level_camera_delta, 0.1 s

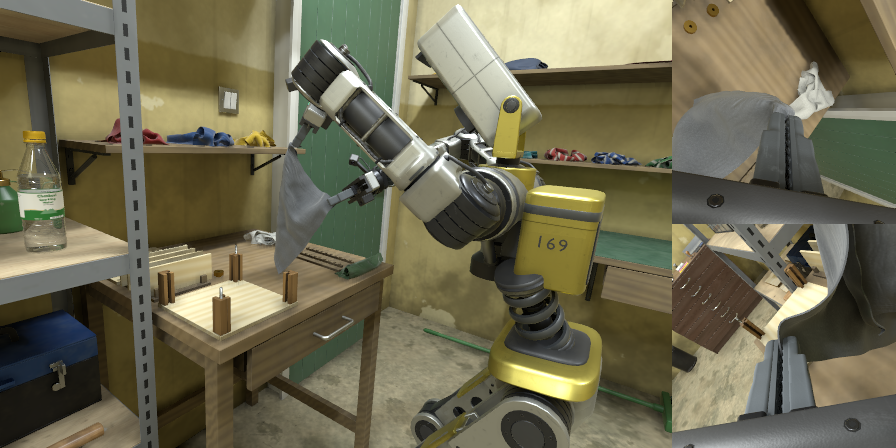R -2 159 973, -78 34 -52, -36 43 83, 2. L -100 12 1014, -48 76 44, 9 -45 89, 2. Base. Camera 1182, 1 22 98, 100 -6 0

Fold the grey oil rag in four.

R505490499497500491498 L496500505505494492498 B500500500
